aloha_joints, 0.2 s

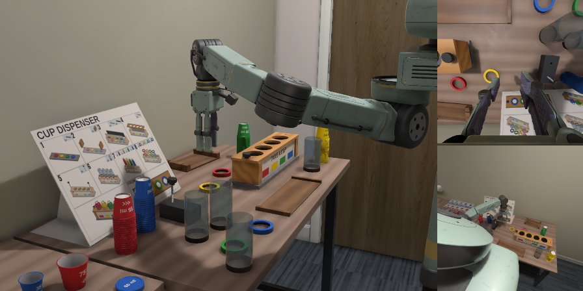R joints -62 103 76 102 74 100 140, 699 74 173, 0 0 -100, 5 100 0, 41. Torso joints 618. Base. Camera 125 1189 507, 42 -87 -26, -90 -44 -1
[-1.083, 1.799, 1.334, 1.786, 1.290, 1.746, 2.436, 0.34, 0.618, 0.000, 0.000, 0.000]

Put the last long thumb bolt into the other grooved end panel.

[-1.131, 1.814, 1.368, 1.670, 1.301, 1.741, 2.247, 0.34, 0.618, 0.000, 0.000, 0.000]
